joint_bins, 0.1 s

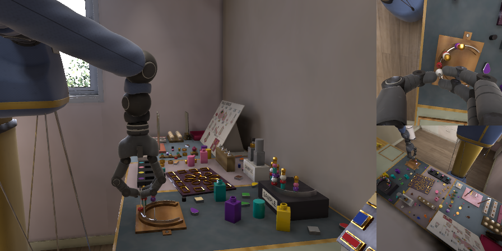R joints 84 90 -109 121 -69 -13 118, 440 -600 74, 0 -1 -100, 100 1 0, 5, tips 0 -16 158, 15 15 160, -15 9 160. Torso joints 806. Camera 384 -1392 393, 24 96 -15, 97 -24 -1

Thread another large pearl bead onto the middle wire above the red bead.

125 126 126 126 133 126 127 4 128 128 128 128 128 128 128 128 128 128
